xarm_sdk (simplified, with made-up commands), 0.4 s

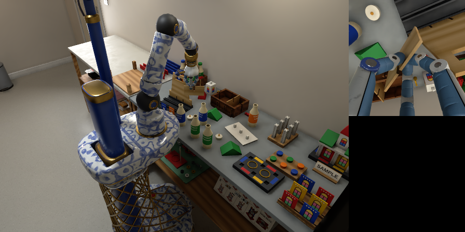R 443 134 177, 4 6 -100, 68 73 7, 1, tips 0 -12 146, 6 4 146, -5 4 146. Base. Camera -421 -855 947, 47 64 -60, 79 -62 -4
arm.set_servo_cartesian([442.6, 134.5, 177.3, 175.8, -0.5, 137.0])
arm.set_gripper_position(7)
arm.move_thumb(0.0, -11.6, 146.5)
arm.move_index(5.9, 4.3, 145.8)
arm.move_middle(-5.3, 4.2, 145.9)
base.move(0.0, 0.0, 0.0)

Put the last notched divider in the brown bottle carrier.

arm.set_servo_cartesian([519.1, 87.9, 172.3, 177.1, -0.2, 153.9])
arm.set_gripper_position(0)
arm.move_thumb(0.0, 1.2, 139.8)
arm.move_index(-7.8, -5.0, 135.6)
arm.move_middle(9.1, -5.5, 135.9)
base.move(0.0, -0.1, 0.0)
